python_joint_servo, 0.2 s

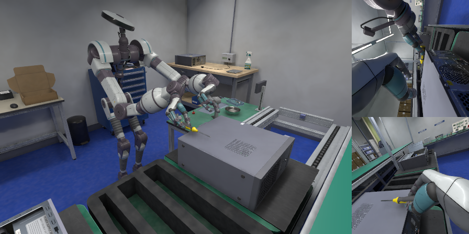R joints 63 3 -18 83 144 87 -64, 959 -217 1057, 79 -1 -61, -2 -100 0, 7, tips 22 39 153, 24 77 155, 9 56 78. L joints 79 13 -37 64 -96 40 81, 1013 -58 1108, 83 -30 -48, 15 93 -32, 24, tips 21 -27 153, 22 -89 155, 9 -54 93. Torso joints 495. Base. Camera 1547 -870 1496, -64 64 -41, 71 71 -1
right.servo_j([1.104, 0.057, -0.317, 1.444, 2.520, 1.517, -1.119])
right.gripper.move(0.007)
right.move_thumb(0.022, 0.039, 0.153)
right.move_index(0.024, 0.077, 0.155)
right.move_middle(0.009, 0.056, 0.078)
left.servo_j([1.381, 0.224, -0.649, 1.124, -1.671, 0.696, 1.419])
left.gripper.move(0.024)
left.move_thumb(0.021, -0.027, 0.153)
left.move_index(0.022, -0.089, 0.155)
left.move_middle(0.009, -0.054, 0.093)
torso.move(0.495)
base.move(0.000, 0.000, 0.000)

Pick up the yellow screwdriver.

right.servo_j([1.104, 0.056, -0.317, 1.436, 2.519, 1.508, -1.115])
right.gripper.move(0.000)
right.move_thumb(0.025, 0.060, 0.147)
right.move_index(0.027, 0.055, 0.147)
left.move_thumb(0.021, -0.028, 0.153)
